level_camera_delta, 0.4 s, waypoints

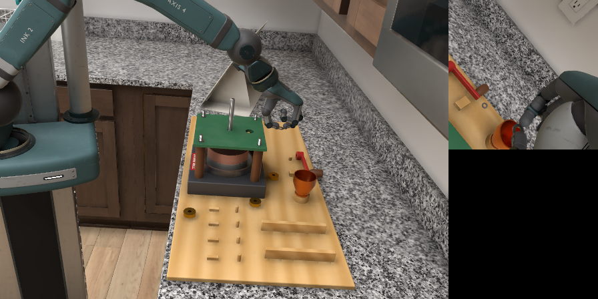R 174 450 921, 2 100 -2, 98 -1 17, 3, tips 18 33 106, 19 58 108, 6 44 65. Base. Camera 1556, 4 49 87, 100 -8 0

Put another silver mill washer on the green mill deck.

R452507488500501501497t500502499i501496498m500500500 B500500500
